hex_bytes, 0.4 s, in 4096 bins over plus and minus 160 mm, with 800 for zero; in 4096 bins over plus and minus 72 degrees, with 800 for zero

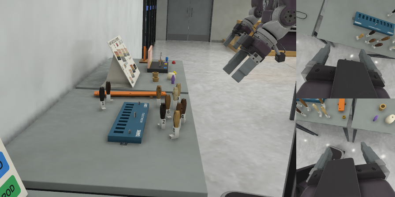R 462 200 1706, -59 78 -18, -28 1 96, 94. L 269 196 937, -62 78 0, -1 -1 100, 94. Base. Camera 474, 1 29 96, 100 -3 0

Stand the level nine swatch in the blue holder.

80580380680080080000080A80580A800800800000B7CC92872
